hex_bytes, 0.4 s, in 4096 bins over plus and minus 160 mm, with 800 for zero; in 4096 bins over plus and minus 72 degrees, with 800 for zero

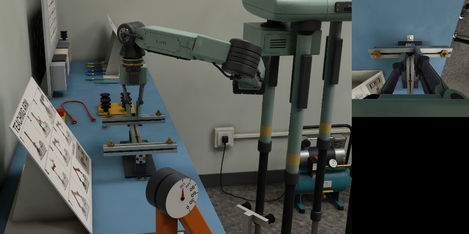R -130 489 1525, 0 100 0, 99 0 15, 18. Base. Camera 1452, 0 32 95, 100 -1 0

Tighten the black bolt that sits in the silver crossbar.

81E83E80280280D26DDA1800800800
